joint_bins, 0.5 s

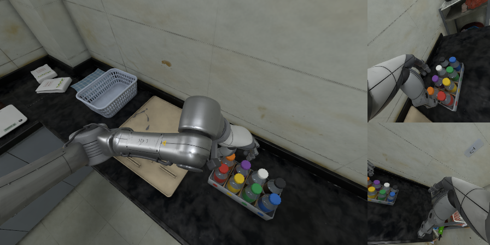R joints 81 56 -44 100 -113 96 -126, 631 -151 1206, 0 0 -100, 100 0 0, 104, tips 9 -10 133, 25 112 135, 7 113 135, -11 113 131. L joints 45 39 -33 110 45 -85 32, 686 164 1005, 0 -2 -100, -92 39 -1, 76, tips 11 -7 134, 26 -99 135, 7 -99 135, -11 -43 71. Torso joints 746. Base. Camera 451 71 1470, 33 50 -80, 81 -58 -3

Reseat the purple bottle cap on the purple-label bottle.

128 128 128 129 128 128 128 255 128 128 128 128 128 128 128 128 128 128 128 128 143 102 110 64 108 155 121 133 128 122 128 128 135 128 128 135 128 128 128 128 128 128 128 128
